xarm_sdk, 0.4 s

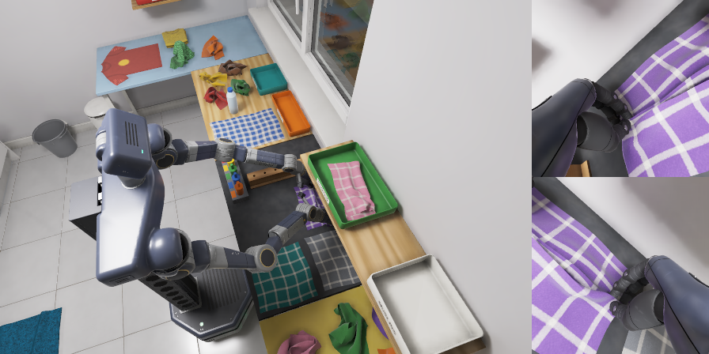R 682 -41 27, 3 0 -100, 100 8 3, 0, tips 17 42 123, 24 57 125, 5 57 124, -10 43 56, -22 42 51. L 692 160 30, 0 0 -100, -99 11 0, 0, tips 20 -47 121, 25 -60 126, 7 -52 123, -11 -43 56, -22 -42 51. Base. Camera 293 -591 1338, 12 55 -82, 95 -30 -6
right.set_servo_cartesian([681.8, -40.8, 26.5, 178.0, -0.1, 94.6])
right.set_gripper_position(0)
right.move_thumb(16.8, 42.0, 122.6)
right.move_index(24.3, 56.9, 124.8)
right.move_middle(4.9, 56.9, 124.2)
right.move_ring(-10.0, 43.2, 55.9)
right.move_little(-21.8, 41.9, 51.0)
left.set_servo_cartesian([691.9, 159.5, 29.7, 179.9, 0.0, -96.4])
left.set_gripper_position(0)
left.move_thumb(19.9, -47.4, 120.7)
left.move_index(25.4, -59.6, 126.2)
left.move_middle(7.0, -51.8, 122.6)
left.move_ring(-10.5, -42.6, 55.7)
left.move_little(-22.0, -41.5, 50.8)
base.move(0.0, 0.0, 0.0)

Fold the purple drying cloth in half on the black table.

right.set_servo_cartesian([667.8, -40.8, 62.9, 174.3, 0.1, 94.9])
right.move_thumb(19.3, 68.4, 109.1)
right.move_index(20.4, 42.8, 118.5)
right.move_middle(5.0, 42.7, 116.9)
right.move_ring(-10.3, 42.8, 56.1)
right.move_little(-21.1, 41.1, 51.7)
left.set_servo_cartesian([672.9, 159.9, 63.5, 185.4, 0.6, -96.0])
left.move_thumb(19.4, -69.4, 108.6)
left.move_index(20.2, -39.5, 118.1)
left.move_middle(5.3, -42.2, 117.4)
left.move_ring(-10.8, -42.9, 55.3)
left.move_little(-21.3, -40.9, 51.4)
base.move(-0.1, 0.0, 0.0)
